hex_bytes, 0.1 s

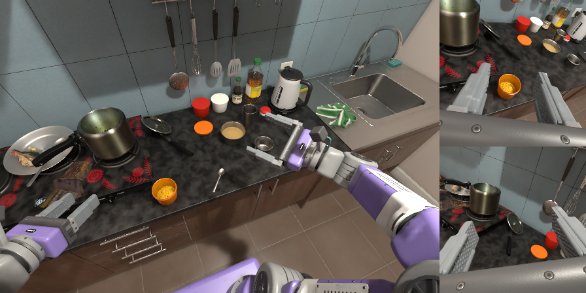R 108 403 377, -82 7 57, 50 -40 77, 94. L -322 455 212, 16 39 90, 98 -13 -12, 56. Camera 1663, 0 77 64, 100 0 0

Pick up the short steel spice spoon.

8008008008008008000007908898FB7F174F888677
